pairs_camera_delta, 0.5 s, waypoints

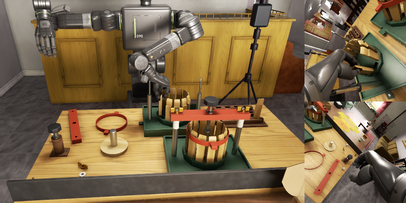R -439 -217 1051, 0 88 47, 32 44 -84, 30, tips 15 24 124, 21 69 125, 4 69 125, -12 70 122, -28 72 109. L 44 -25 1177, -1 76 65, -100 5 -7, 4, tips 15 -37 124, 24 -56 126, 6 -56 125, -10 -43 56, -22 -42 51. Base. Camera 674, 0 -89 -46

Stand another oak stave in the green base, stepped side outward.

R: position x=+0 y=+0 z=+0 rotation rx=-0.1 ry=+0.0 rz=+0.0 grip=+1 thumb thumb_x=+0 thumb_y=+0 thumb_z=+0 index index_x=+0 index_y=-1 index_z=+0 little little_x=+0 little_y=+0 little_z=+0 | L: position x=+0 y=+1 z=+1 rotation rx=-0.1 ry=-0.1 rz=+0.0 grip=+9 thumb thumb_x=+0 thumb_y=+6 thumb_z=+0 index index_x=+0 index_y=-6 index_z=+0 middle middle_x=+0 middle_y=-6 middle_z=+0 ring ring_x=+0 ring_y=+1 ring_z=+0 little little_x=+0 little_y=+0 little_z=+0 | base forward=+0 left=+0 turn_left=+0.0
